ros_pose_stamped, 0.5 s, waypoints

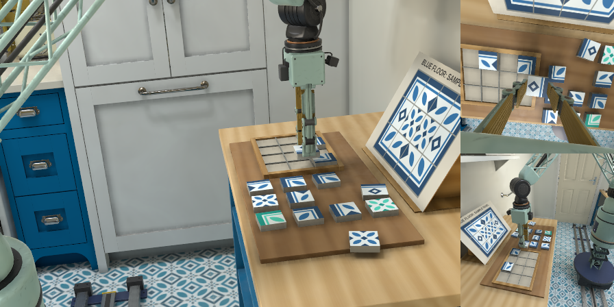R 721 532 102, 0 -1 -100, -3 -100 1, 57. Camera 420 -867 667, 7 92 -38, 99 -11 -8
pose: {position: {x: 0.7213, y: 0.5324, z: 0.1019}, orientation: {x: 1.000, y: -0.017, z: -0.002, w: 0.007}}
gripper: {position: 0.0572}

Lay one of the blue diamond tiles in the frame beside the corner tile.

pose: {position: {x: 0.7128, y: 0.5725, z: 0.0819}, orientation: {x: 1.000, y: -0.008, z: 0.001, w: -0.002}}
gripper: {position: 0.0534}
